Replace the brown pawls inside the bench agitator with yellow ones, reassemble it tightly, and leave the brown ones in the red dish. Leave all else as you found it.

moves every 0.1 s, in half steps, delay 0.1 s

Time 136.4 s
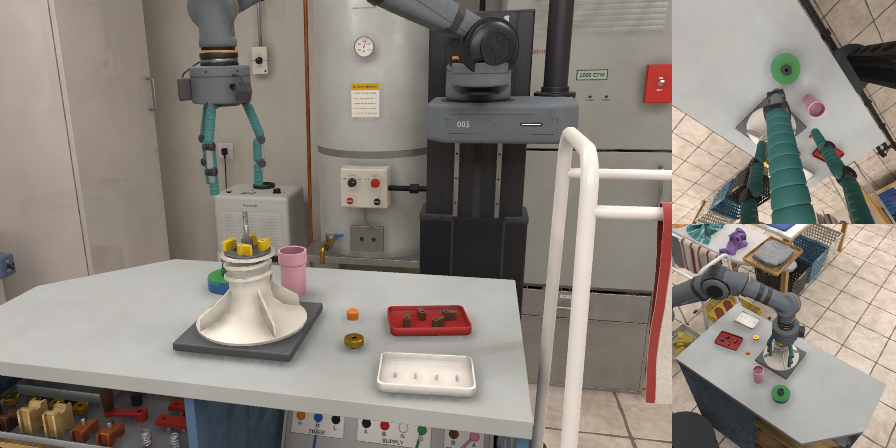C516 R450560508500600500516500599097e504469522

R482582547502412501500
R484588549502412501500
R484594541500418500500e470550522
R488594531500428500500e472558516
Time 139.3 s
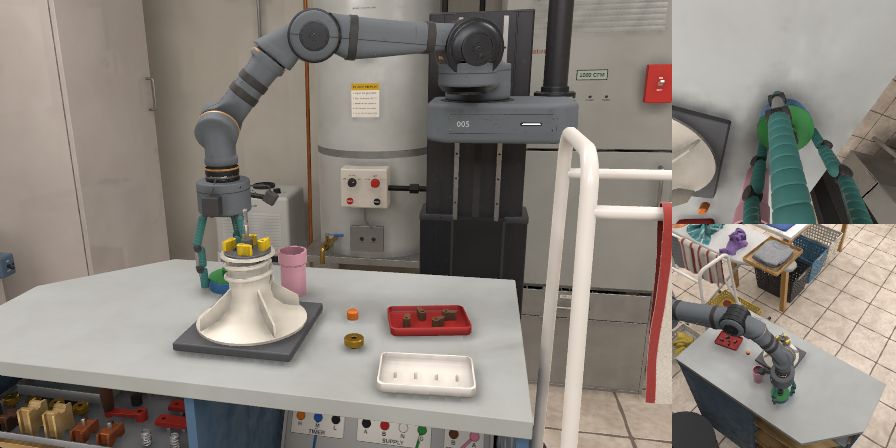C516 R445609524500600500424500565084e489496530

R502434494
R506424487
R508418481
R510416475
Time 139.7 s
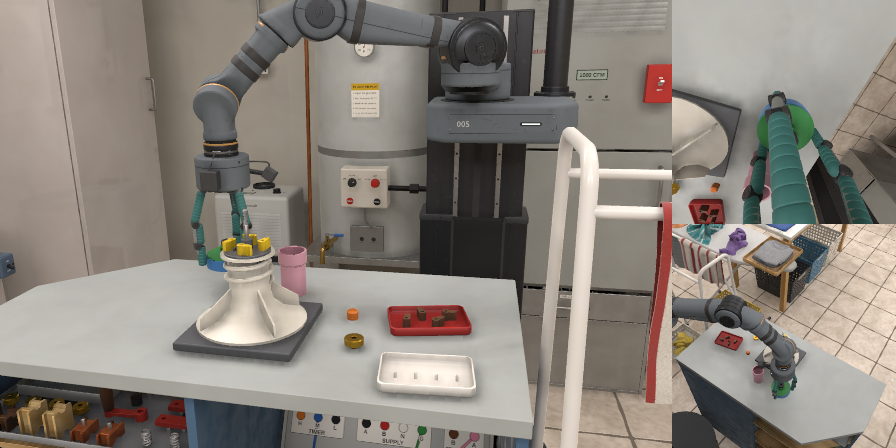C516 R445597523500600499424500565084e492487529

R512420469
R513420464e531456481
R512420463501498498500
R512420463
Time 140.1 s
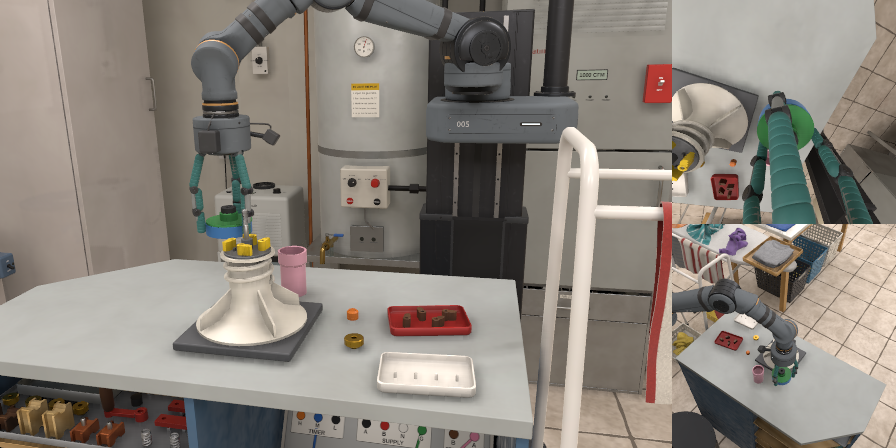C516 R448578516500600500424500565084e498475526

R512424463
R514430457
R518440453
R521452442500498500500
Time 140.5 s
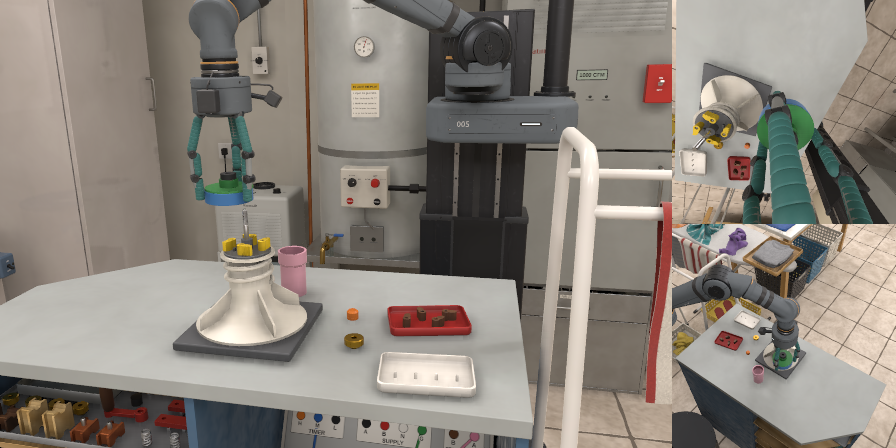C516 R451561508500600500424500565084e504466522

R524464432
R525476425
R526488421
R527496419
